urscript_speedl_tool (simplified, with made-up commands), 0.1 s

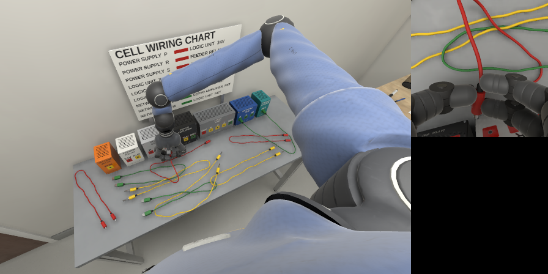R -171 736 455, -5 100 -3, -99 -5 -13, 3, tips 0 -14 159, 15 9 160, -15 13 160. Base. Head -26 52. Camera 826, 0 79 62, 100 0 0

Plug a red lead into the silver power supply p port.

speedl(in_tool([0.012, 0.170, 0.034, 0.17, 0.03, -0.96]), a=5)
rq_move(255)
set_thumb([0.000, 0.000, 0.000])
set_index([0.000, 0.000, 0.000])
set_middle([0.000, -0.010, -0.005])
set_base([0.000, 0.000, 0.00])
set_head([0.00, 0.00])
